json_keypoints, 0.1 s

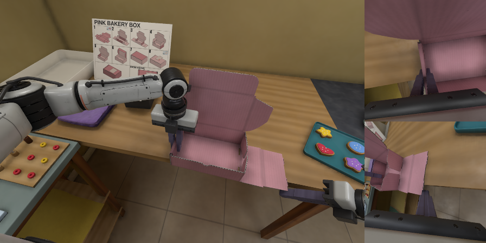R 423 -247 835, 27 64 -71, -2 -74 -67, 0. L 482 121 883, 0 0 -100, -3 -100 0, 9. Base. Head 13 46. Camera 148 19 1375, 67 16 -72, 23 -97 0
{"right": {"points": [390.3, -323.9, 920.4, 423.4, -239.3, 841.4, 423.1, -254.1, 827.9]}, "left": {"points": [482.2, 120.9, 1002.9, 481.4, 106.0, 882.9, 482.2, 135.1, 882.9]}, "base": [0.0, 0.0, 0.000], "head": [0.236, 0.808]}

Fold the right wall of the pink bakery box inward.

{"right": {"points": [394.9, -322.3, 954.2, 427.9, -238.1, 874.7, 427.5, -253.0, 861.3]}, "left": {"points": [482.5, 120.7, 1002.2, 481.6, 107.0, 882.2, 482.3, 134.2, 882.2]}, "base": [0.1, 0.0, 0.000], "head": [0.237, 0.808]}
